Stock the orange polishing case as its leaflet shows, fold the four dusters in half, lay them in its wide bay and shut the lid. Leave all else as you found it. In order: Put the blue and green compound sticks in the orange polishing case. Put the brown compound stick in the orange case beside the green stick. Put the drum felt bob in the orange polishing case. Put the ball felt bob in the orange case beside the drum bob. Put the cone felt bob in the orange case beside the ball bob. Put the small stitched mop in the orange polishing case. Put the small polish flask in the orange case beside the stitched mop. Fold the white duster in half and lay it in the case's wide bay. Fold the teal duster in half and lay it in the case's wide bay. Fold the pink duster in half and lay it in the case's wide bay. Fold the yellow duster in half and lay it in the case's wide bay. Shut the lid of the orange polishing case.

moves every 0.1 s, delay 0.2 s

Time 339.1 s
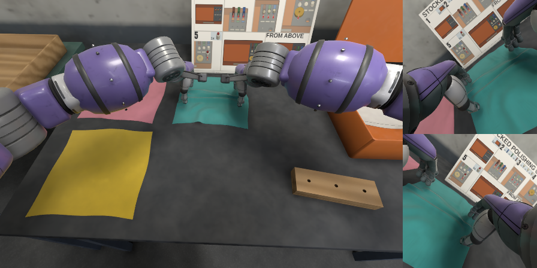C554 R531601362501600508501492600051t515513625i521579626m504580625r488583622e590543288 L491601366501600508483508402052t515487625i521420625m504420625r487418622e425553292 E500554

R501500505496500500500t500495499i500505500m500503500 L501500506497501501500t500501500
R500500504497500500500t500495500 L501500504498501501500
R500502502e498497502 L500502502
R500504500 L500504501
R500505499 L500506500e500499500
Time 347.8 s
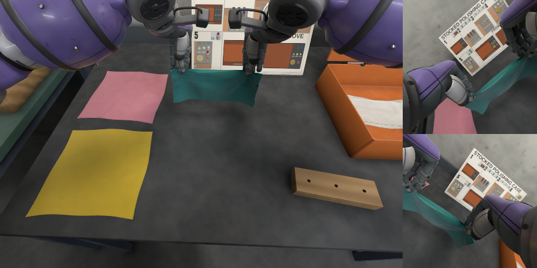C554 R530565344500600503501497600000t516536623i521550624m504546625r488547622e599524284 L490564348500600503482503402000t515467624i519452625m504455625r487453621e417535293 E500554

R499480472 L499479471
R499484479 L499484479
R499487485 L500488485
R499494492 L500494492
L500498498
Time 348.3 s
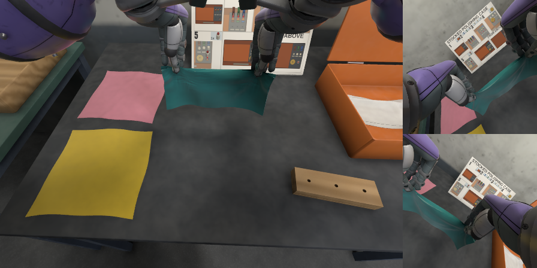C554 R530553328501600503501497600000t516536623i521550624m504546625r488547622e601518281 L489553332500600503482503402000t515467624i519452625m504455625r487453621e414530293 E500554

R500500500
hold
R500500500
hold
hold
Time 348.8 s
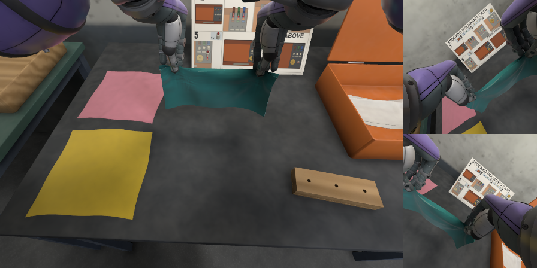C554 R529552327501600502501498600000t516536623i521550624m504546625r488547622e601518281 L489552331500600502482502402000t515467624i519452625m504455625r487453621e415530293 E500554

hold
hold
hold
hold
hold
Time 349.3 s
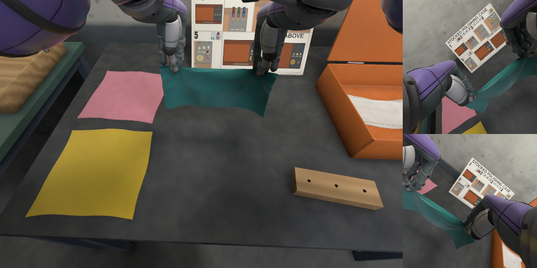C554 R529552327501600502501498600000t516536623i521550624m504546625r488547622e601518281 L489552331500600502482502402000t515467624i519452625m504455625r487453621e415530293 E500554

hold
hold
hold
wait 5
B500497500
B500494501
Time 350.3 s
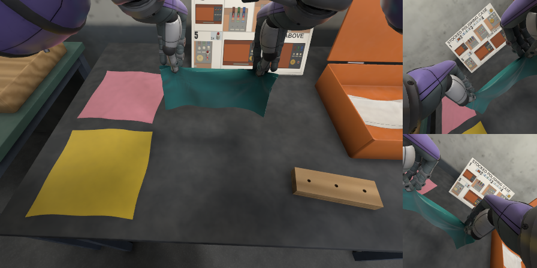C554 R529552327501600502501498600000t516536623i521550624m504546625r488547622e601518281 L489552331500600502481502402000t515467624i519452625m504455625r487453621e415530293 E500554

B499492501
B499490501
B499488500
B498485501
B498482501
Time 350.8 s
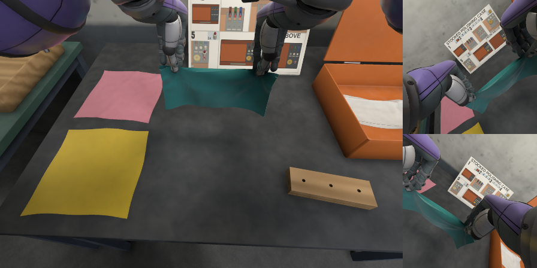C554 R529552327501600502501498600000t516536623i521550624m504546625r488547622e602518281 L490552331500600502481502402000t515467624i519452625m504455625r487453621e415530293 E500554

B498480501
B498478501
B498476502
B498474502
B497473502
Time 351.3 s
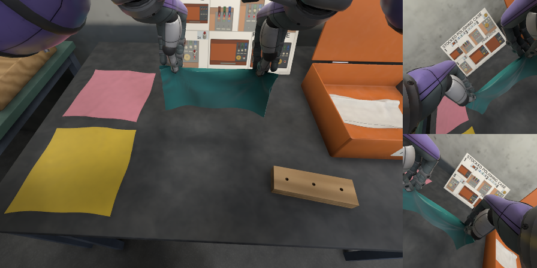C554 R529552327501600502501498600000t516536623i521550624m504546625r488547622e601518281 L490552331500600502481502402000t515467624i519452625m504455625r487453621e415530293 E500554

B497471502
B497469502
L500500500 B497467502
B496465502
B496465502
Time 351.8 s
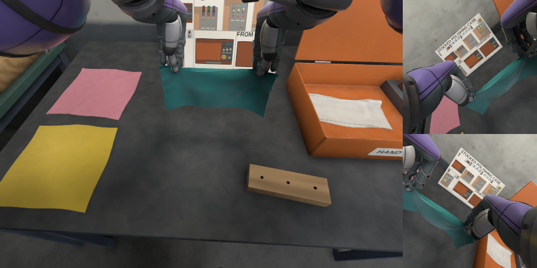C554 R529552327501600502501498600000t516536623i521550624m504546625r488547622e602518281 L490552331500600502481502402000t515467624i519452625m504455625r487453621e415530293 E500554

B497464502
B497464502
B496462503
B496462503
B496461502
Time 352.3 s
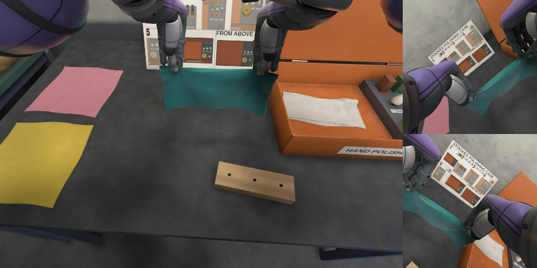C554 R529552327501600502501498600000t516536623i521550624m504546625r488547622e601518281 L490552331500600502481502402000t515467624i519452625m504455625r487453621e415530292 E500554

B496460502
B496461503
B496460503
B497461502
B497461502
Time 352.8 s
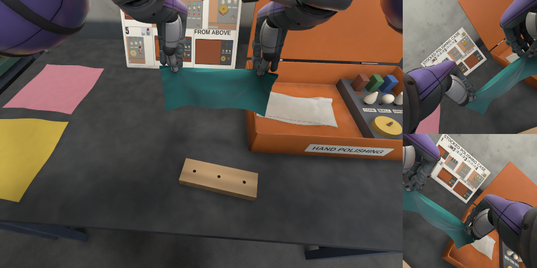C554 R529552327501600502501498600000t516536623i521550624m504546625r488547622e601518281 L490552331500600502481502402000t515467624i519452625m504455625r487453621e415530293 E500554

B496461503
B496462503
B496462502
B496463502
B497465502
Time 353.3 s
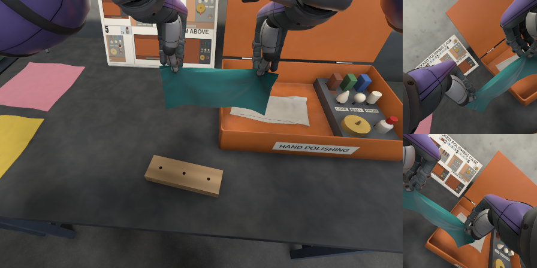C554 R529552327501600502501498600000t516536623i521550624m504546625r488547622e601518282 L490552331500600502481502402000t515467624i519452625m504455625r487453621e415530293 E500554

B497466502
B497467502
B497468502
B497470502
B497472502
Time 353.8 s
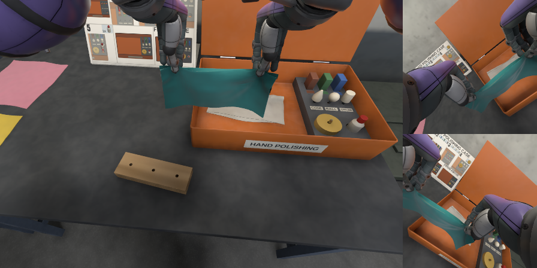C554 R529552327501600502501498600000t516536623i521550624m504546625r488547622e601518281 L490552331500600502481502402000t515467624i519452625m504455625r487453621e415530293 E500554

B497473502
B498475502
B498477502
B498480501
B498481501
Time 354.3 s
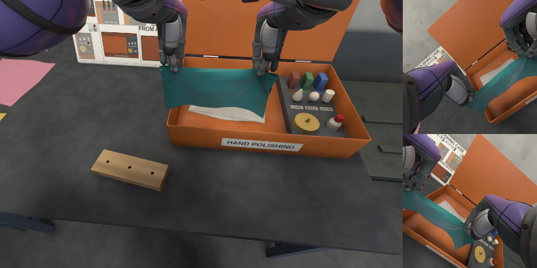C554 R529552327501600502501498600000t516536623i521550624m504546625r488547622e601518281 L489552331500600502482502402000t515467624i519452625m504455625r487453621e414530293 E500554

B498483501
Rm500496498 B498486501
B499489501
B499491500
B500493500
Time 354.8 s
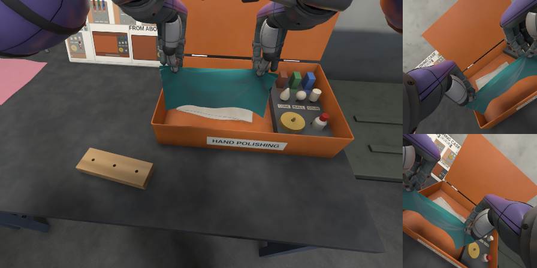C554 R529552327501600502501498600000t516536623i521551624m504545625r488547622e601518282 L489552331500600502482502402000t515467624i519452625m504455625r487453621e414530293 E500554

B500496500
hold
hold
hold
hold
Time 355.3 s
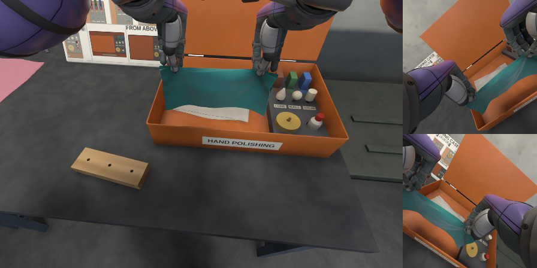C554 R529552327501600502501498600000t516536623i521551624m504545625r488547622e601518281 L490552331500600502482502402000t515467624i519452625m504455625r487453621e415530293 E500554

hold
hold
hold
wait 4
R500506500 L500506500
R500512499 L500512499
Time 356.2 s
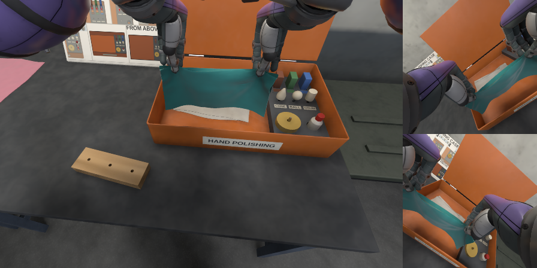C554 R529552327501600502501498600000t516536623i521551624m504545625r488547622e601518281 L490552331500600502482502402000t515467624i519452625m504455625r487453621e415530293 E500554

R499517499 L499516499
R499519500 L499519499
R499521500 L499521500
R499522499 L499522500
R500522500 L499522500
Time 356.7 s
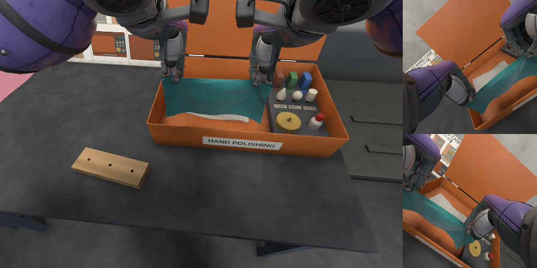C554 R529560327501600502501498600000t516536623i521551624m504545625r488547622e602523282 L489560331500600502481502402000t515467624i519452625m504455625r487453621e413535291 E500554

R500522501499500500500 L499523501499500500500
R500522502e500508500 L500523502498500500500
R500522504498500500500e500507500 L500522504498500500500
R501520506498500501500 L501520506498500500500
R501518509498500501500 L501517509498500500500
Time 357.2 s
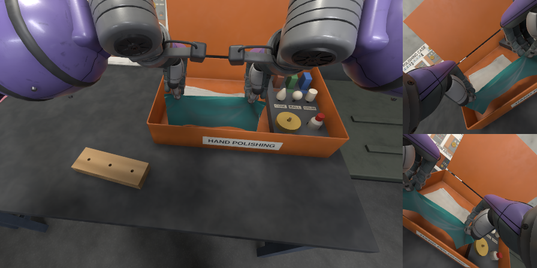C554 R529572327501600501501499600000t516536623i521551624m504545625r488547622e602528282 L489572331500600500481500402000t515467624i519452625m504455625r487453621e412542289 E500554

R502515513497500500500 L502515513498500500500
R501512517498500500500 L502512517498500500500
R502511519498500500500 L501511519497500501500e507500505
R503510520497500501500 L502510520e509498506
R502509520497500501500 L502509520498500500500
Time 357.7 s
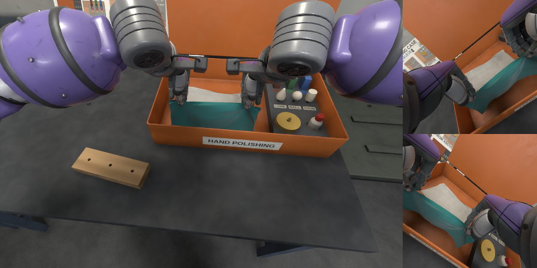C554 R530581334500600496501504600000t516536623i521551624m504545625r488547622e600532283 L490581338499600495481495402000t515467624i519452625m504455625r487453621e415544291 E500554

R502509520498500500500 L502510520498500500500
R502511520498500500500 L502511520498500500500
R502512519498500500500e492502506 L502512520498500500500
R502512519498500500500e492501506 L502512519498500500500
R502512519498500501500 L502512518498500500500
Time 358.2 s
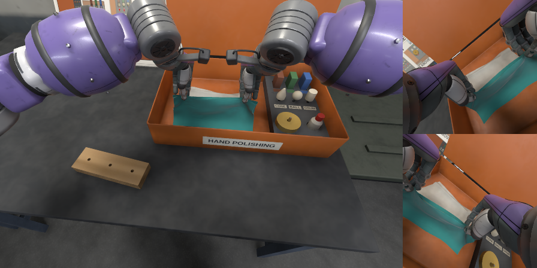C554 R531587345499599490501510599000t516536623i521551624m504545625r488547622e596534286 L491586349499600491481491402000t515467624i519452625m504455625r487453621e421545293 E500554

R502514518498500501500 L502513518498500500500
R502514518498500500500 L502514518497500500500
R501514518498500500500 L501514518
R502514517498500500500 L501514517498500500500
R502514516498500500500 L502515516498500501500
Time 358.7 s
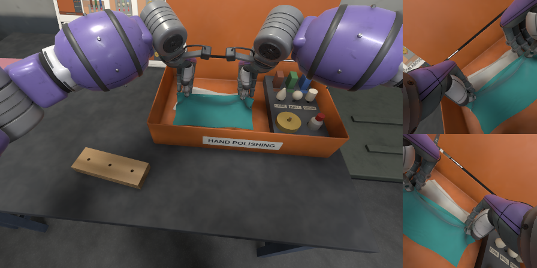C554 R532594355499599485501515599000t516536623i521551624m504545625r488547622e590537289 L492594359498599485481485403000t515467624i519452625m504455625r487453621e429547296 E500554

R502513515498500500500 L502514516498499501500
R501511513 L501511513499499500500
R501509510 L501508510
R500505506500500501500 L500505505500500500500
hold
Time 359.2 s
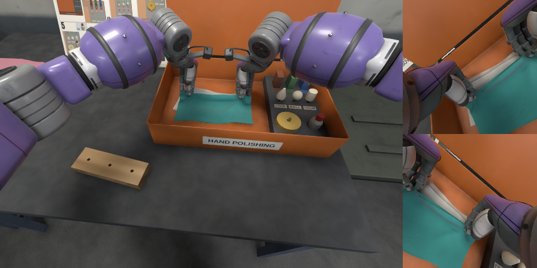C554 R533601362499598481501519598000t516536623i521551624m504545625r488547622e584540292 L493601367498598481482481403000t515467624i519452625m504455625r487453621e437548298 E500554

hold
hold
hold
Rt500506498i500500499m500503499r499506501 Lt501491497i501503498m500497499r500494501
Rt499496501i500510501m500513501r500511500 Lt501500500i502489502m499485501r499485501
Rt499489502i500517502m500518501r499522502 Lt500508501i501482502m500481501r500482501
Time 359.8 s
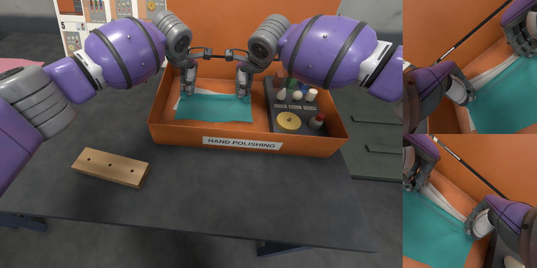C554 R533602364498598481500519598000t516536623i521551624m504545625r488547622e584540292 L493602368498598481482481403000t515467624i520452625m504455625r487453621e438548298 E500554

Rt499487502i500516502m500519501r500516500 Lt500511502i500481501m500486500r501489500
Lt500508501i500488499m500490500r501491499
Rt500497500i500503500r501503499 Li500495499m500494500
hold
hold
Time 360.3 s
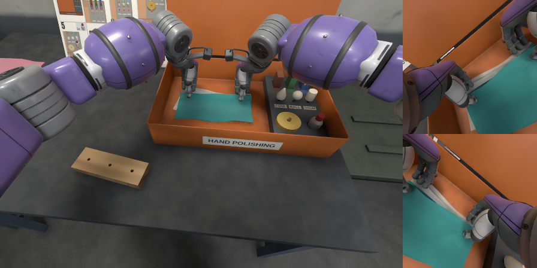C554 R533602364498598481500519598029t515525624i521569626m504568625r487568622e584540292 L493602368498598481482481403027t515475625i521432625m504433625r488433622e438548298 E500554

hold
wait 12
R500496500 L500496501
R500492500 L501491501
R500488500 L501487500
R500485499e501488502 L500485498
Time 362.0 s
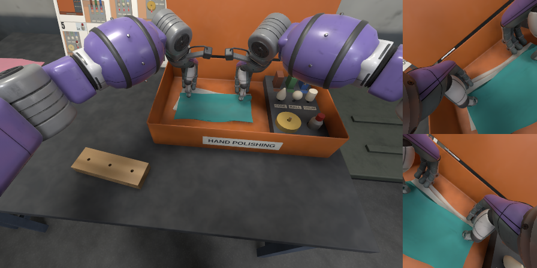C554 R533600364498598482500518598029t515525624i521569626m504569625r488569622e584540292 L493600368498598481482481403029t515476625i521431625m504431625r488431621e438547298 E500554

R500481498e503486501 L499482498
R500478497e503489500 L499478497e495487502
R500477495 L499477495
R500476495 L499477495
R500486497 L500487497
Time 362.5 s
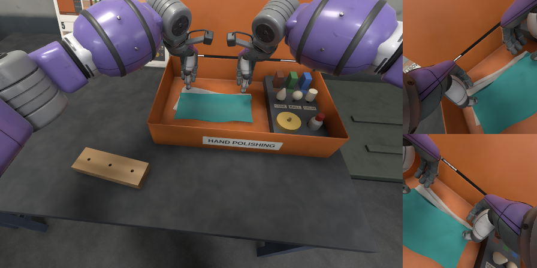C554 R533590362498598482500518598029t515525624i521569626m504569625r488569622e586534292 L493589366498598482482482403030t515476625i521431625m504431625r488431621e435542299 E500554

hold
L500500500
hold
R499499499t500497500i500503500m500503500r500503500 L499498500t500502500i500498500m500498500r500497500
R498493499501500499500t500492500i500508500m500509500r500508500 L498492499501500500500t500507500i500492500m500492500r500492500
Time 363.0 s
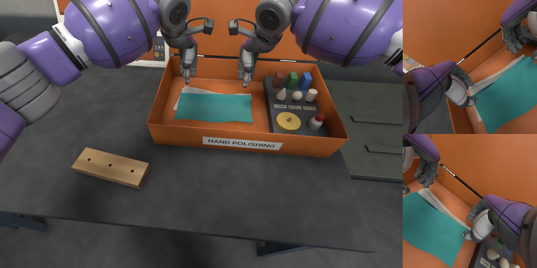C554 R533586361498598481500519598029t515525624i521569626m504569625r488569622e587532292 L493586366498598481482481403030t515476625i521431625m504431625r488431621e435541299 E500554

R497486499502500499500t500486500i500513500m500513500r500512500 L496486498502500500500t500513500i500487500m500487500r500487500
R495480498503500500500t500489500r500511500 L494480497504500499500i500489500m500489500
R494476498505500500500 L492477497505500499500r500494500
R491475498506499499500 L490476496505499500500
R488476499506498499500 L488476496506498500500
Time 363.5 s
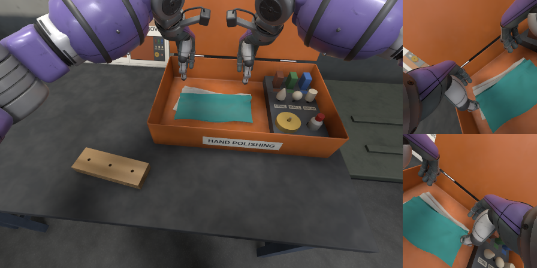C554 R531578361499599487500513599056t515511624i521582626m503582625r488583622e587529292 L490578365499599487482487403055t515488625i521418625m504417625r488417621e430539298 E500554

R485478500506497500500 L485477496506497499500
R484480500506497500500e495489503 L483481496506496499500e480491493
R485484500505497500500 L484484496505497500500
R488487501504498500500 L487487497504498500500
R493493501502499500500 L493493499
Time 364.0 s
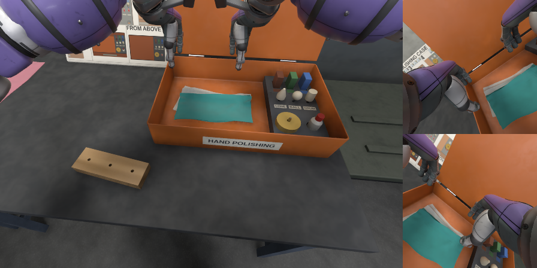C554 R523566361500600498496502600057t515511624i521583626m503582625r488584622e586524293 L482566363500600498487498401056t515489625i521417625m504417625r488417621e420534295 E500554

hold
hold
hold
hold
hold
B500502500
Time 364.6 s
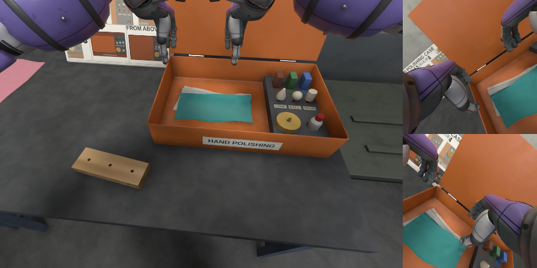C554 R521564361500600500495500600057t515511624i521583626m503582625r488584622e585524293 L480564363500600500488500401056t515489625i521417625m504417625r488417621e418534294 E500554

B500504500
B500506499
B501508499
B501510499
B501511499
B500512499
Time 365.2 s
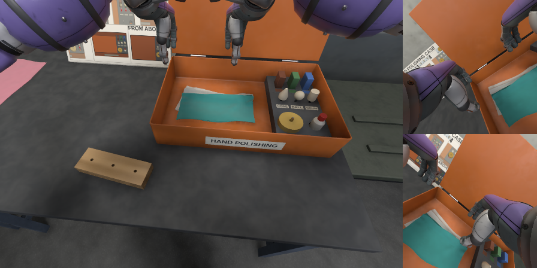C554 R521564362500600500495500600057t515511624i521583626m503582625r488584622e584524293 L480564363500600500488500401056t515489625i521417625m504417625r488417621e418534294 E500554

B500514499
B501516499
R499500500 B501518498
B501519498
B501521498
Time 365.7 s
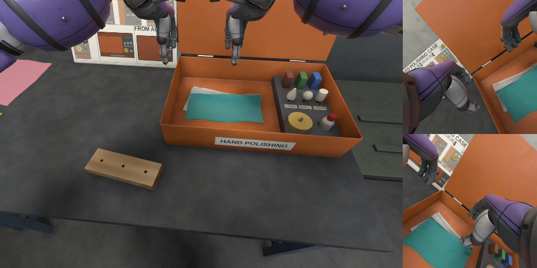C554 R521564361500600500495500600057t515511624i521583626m503582625r488584622e584524293 L480564363500600500488500401056t515489625i521417625m504417625r488417621e418534294 E500554

B501522498
B501523498
B501524498
B502526498
B502528498
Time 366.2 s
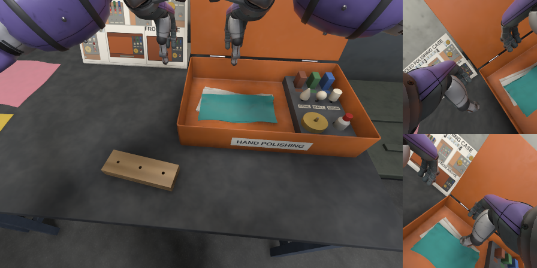C554 R521565361500600500495500600057t515511624i521583626m503582625r488584622e583524293 L480564363500600500488500401056t515489625i521417625m504417625r488417621e417534294 E500554

B501529498
B501530497
B502531497
B502532497
B502533497
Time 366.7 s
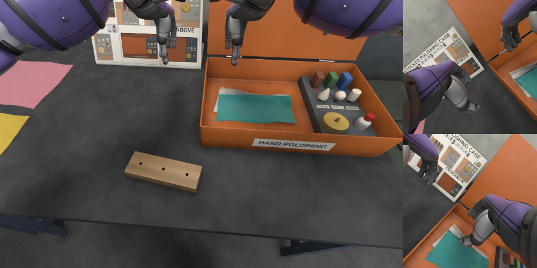C554 R521564361500600500495500600057t515511624i521583626m503582625r488584622e583524294 L480564363500600500488500401056t515489625i521417625m504417625r488417621e417534295 E500554

B502534497
B502535497
B502536497
B502537497
B502538497
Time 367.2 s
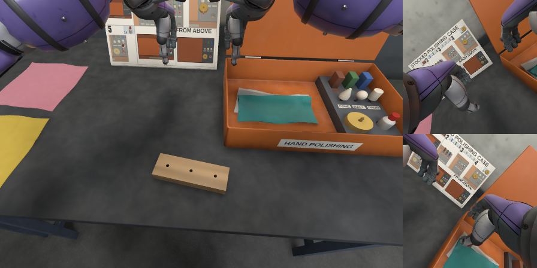C554 R521564361500600500495500600057t515511624i521583626m503582625r488584622e583524293 L480564363500600500488500401056t515489625i521417625m504417625r488417621e417534295 E500554

B501538497
B502538496
B502539496
B502539497
B502541497
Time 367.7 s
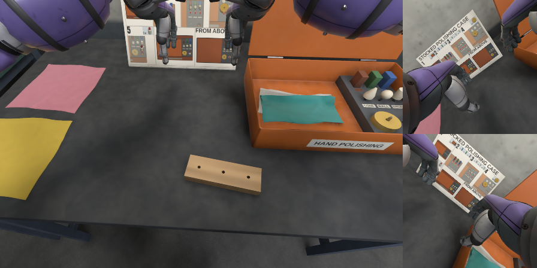C554 R521564361500600500495500600057t515511624i521583626m503582625r488584622e583524294 L481564363500600500488500401056t515489625i521417625m504417625r488417621e417534295 E500554

B502541496
B502541496
B502540497
B502541497
B502540496
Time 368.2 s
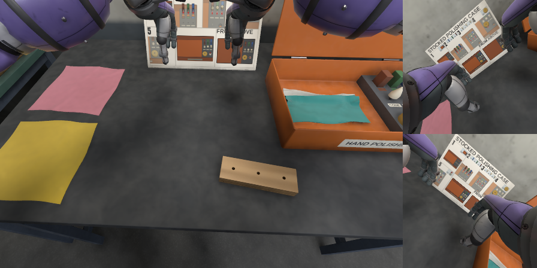C554 R521565361500600500495500600057t515511624i521583626m503582625r488584622e582524293 L480564363500600500488500401056t515489625i521417625m504417625r488417621e416534295 E500554

B502540496
B502540497
B503541497
B503540496
B502540496
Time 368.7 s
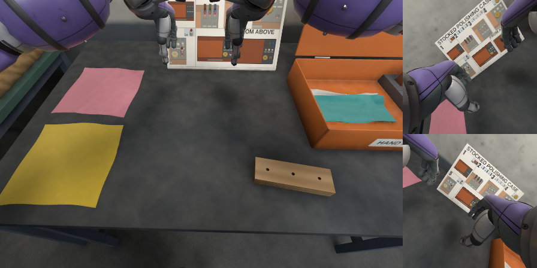C554 R521565361500600500495500600057t515511624i521583626m503582625r488584622e582524294 L480564363500600500488500401056t515489625i521417625m504417625r488417621e416534295 E500554

B502540497
B502539497
B502538496
B502537496
B502537497
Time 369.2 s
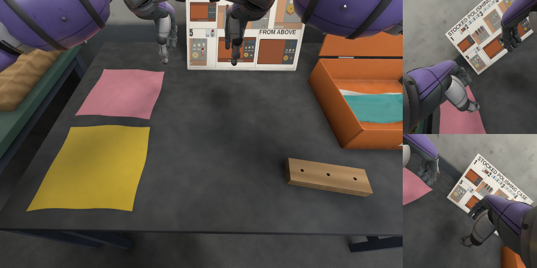C554 R521564361500600500495500600057t515511624i521583626m503582625r488584622e583524293 L481564363500600500488500401056t515489625i521417625m504417625r488417621e417534295 E500554

B502537497
B502536497
B501533497
B501532497
B502532497
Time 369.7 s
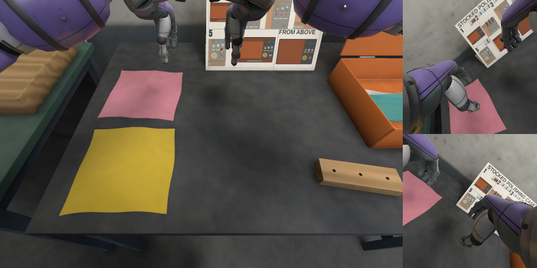C554 R521564361500600499495501600057t515511624i521583626m503582625r488584622e583524293 L481564363500600500488500401056t515489625i521417625m504417625r488417621e417534294 E500554

B502531498
B502530498
B501528497
B501528497
L500500499 B501526498
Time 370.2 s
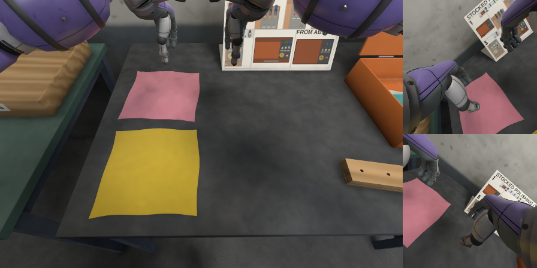C554 R521565361500600499495501600057t515511624i521583626m503582625r488584622e583524293 L481564363500600500488500401056t515489625i521417625m504417625r488417621e417534294 E500554

B501524498
B501523498
B502522498
B502520498
B501519498
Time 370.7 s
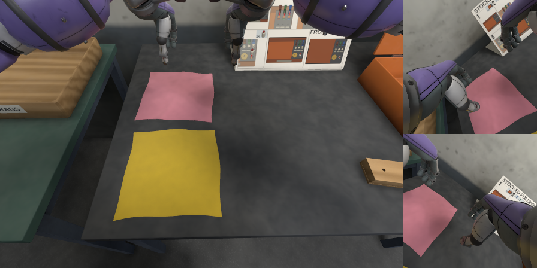C554 R521565361500600500495500600057t515511624i521583626m503582625r488584622e583524294 L480564363500600500488500401056t515489625i521417625m504417625r488417621e417534294 E500554

B500517499
B500516499
B501515499
B501513499
B501511499
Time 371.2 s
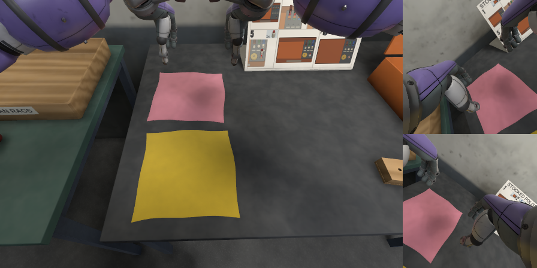C554 R521564361500600500495500600057t515511624i521583626m503582625r488584622e584524294 L480564363500600500488500401056t515489625i521417625m504417625r488417621e418534295 E500554

B500509499
B500507499
B500505499
B501504500
hold
